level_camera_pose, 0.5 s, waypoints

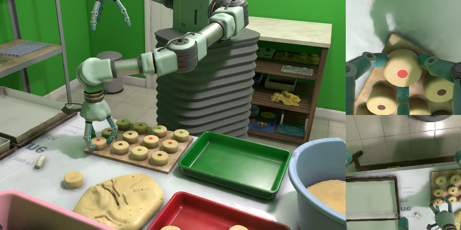R -250 315 1410, 0 100 0, 51 0 -86, 142, tips 0 -82 147, 71 41 147, -71 41 147. L -236 613 1023, 0 100 0, -63 0 78, 48, tips 0 31 147, 28 -17 147, -28 -16 147. Base. Camera 649, 1 45 89, 100 -2 0
R437579603500600500551500414142t500500500i500500500m500500500 L441653506500600500437500578048t500500500i500500500m500500500 B500500500

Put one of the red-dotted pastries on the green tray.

R438579603 L441650506500600500438500578031t500494498i492505497m508505497
